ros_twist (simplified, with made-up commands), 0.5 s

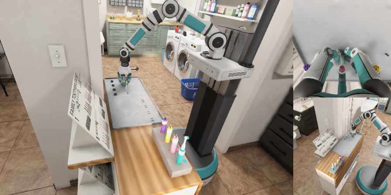R 587 -279 23, 0 0 -100, 85 53 0, 9, tips 0 -12 147, 11 -4 146, 8 11 146, -8 11 147, -12 -4 147. Base. Camera 902 851 632, -35 -77 -53, -93 37 9

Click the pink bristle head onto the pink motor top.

twist: {linear: {x: 0.000, y: 0.002, z: 0.045}, angular: {x: 0.00, y: 0.00, z: 0.00}}
gripper: {position: 0.000}
thumb: {thumb_x: 0.000, thumb_y: 0.000, thumb_z: 0.000}
index: {index_x: -0.004, index_y: 0.002, index_z: -0.002}
middle: {middle_x: -0.002, middle_y: -0.004, middle_z: -0.001}
ring: {ring_x: 0.003, ring_y: -0.005, ring_z: 0.000}
little: {little_x: 0.004, little_y: 0.002, little_z: -0.002}
cmd_vel: {linear: {x: 0.000, y: 0.000}, angular: {z: 0.000}}
